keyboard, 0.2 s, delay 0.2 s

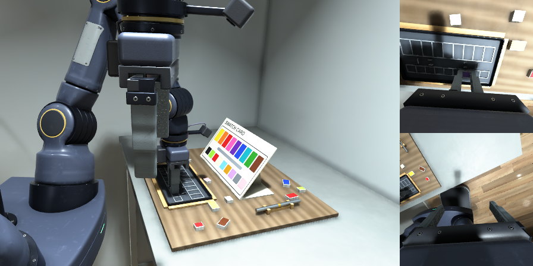R -48 119 317, 0 100 0, 1 0 -100, 110. L -56 374 685, -1 100 0, 34 0 -94, 18. Base. Camera 406, 1 31 95, 100 -4 0

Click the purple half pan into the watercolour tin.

L> z15
